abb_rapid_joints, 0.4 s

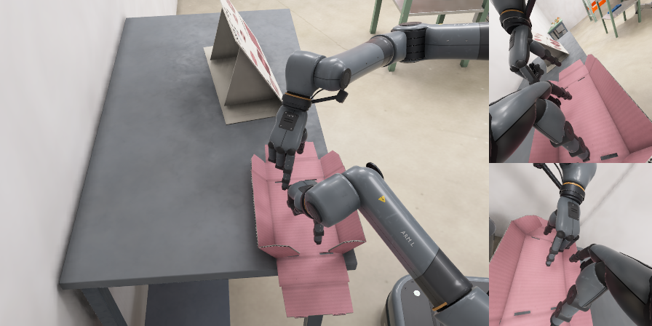R joints 58 42 -46 95 80 -68 -14, 615 -30 99, -1 1 -100, 37 93 0, 70, tips 17 -12 122, 29 105 124, 6 44 75, -13 40 67. L joints 41 47 -37 107 76 -68 -18, 570 81 56, 1 -2 -100, -35 93 -2, 66, tips 17 9 123, 29 -103 124, 6 -44 75, -13 -40 67. Torso joints 630. Base. Camera 628 675 845, 9 -68 -72, -99 -10 -3
T_ROB_R: MoveAbsJ [57.5,42.4,-46.1,95.1,80.2,-67.8,-14.3], vmax, fine, tool0;
T_ROB_R: g_MoveTo 70.2;
T_ROB_R: Set_thumb [16.7,-12.4,122.0];
T_ROB_R: Set_index [28.9,104.8,123.9];
T_ROB_R: Set_middle [5.6,43.7,75.0];
T_ROB_R: Set_ring [-13.1,40.4,66.6];
T_ROB_L: MoveAbsJ [40.7,47.4,-37.0,107.4,75.9,-68.4,-18.1], vmax, fine, tool0;
T_ROB_L: g_MoveTo 65.9;
T_ROB_L: Set_thumb [16.8,9.1,123.1];
T_ROB_L: Set_index [28.7,-103.0,124.5];
T_ROB_L: Set_middle [5.6,-43.7,74.9];
T_ROB_L: Set_ring [-13.1,-40.3,66.7];
Set_torso [630.0];
Set_base [0.0,0.0,0.0];

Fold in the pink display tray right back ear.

T_ROB_R: MoveAbsJ [60.1,39.9,-49.1,87.8,63.3,-65.0,12.2], vmax, fine, tool0;
T_ROB_R: g_MoveTo 70.8;
T_ROB_R: Set_thumb [16.8,-12.7,122.1];
T_ROB_R: Set_index [28.9,105.6,123.9];
T_ROB_R: Set_middle [5.6,43.7,74.4];
T_ROB_R: Set_ring [-13.1,40.4,66.7];
T_ROB_L: MoveAbsJ [38.4,44.7,-40.3,103.2,73.5,-64.7,-22.6], vmax, fine, tool0;
T_ROB_L: g_MoveTo 67.0;
T_ROB_L: Set_thumb [16.7,10.6,122.9];
T_ROB_L: Set_index [28.5,-103.0,124.9];
T_ROB_L: Set_middle [5.6,-43.9,74.5];
T_ROB_L: Set_ring [-13.2,-40.4,67.1];
Set_base [0.1,0.0,0.0];
